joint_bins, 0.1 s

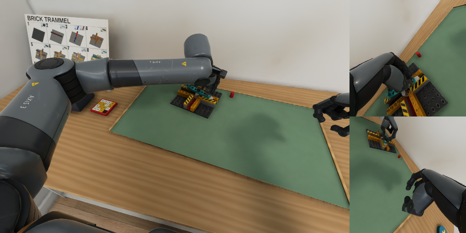R joints 26 121 -25 128 114 -37 4, 500 -334 123, 0 0 -100, 90 44 0, 8, tips 17 29 108, 25 63 109, 6 44 75, -13 40 66. L joints 78 47 -72 100 60 -62 51, 646 2 75, 1 0 -100, -91 42 -1, 8, tips 17 -34 123, 24 -58 124, 6 -59 125, -14 -42 57. Torso joints 503. Base. Camera 127 19 457, 66 16 -73, 24 -97 0

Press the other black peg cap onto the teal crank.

128 128 128 128 128 128 128 21 128 128 128 128 128 128 128 128 128 128 128 128 128 128 128 128 127 128 128 0 128 128 128 128 128 128 128 128 128 128 128 128 128 128 128 128
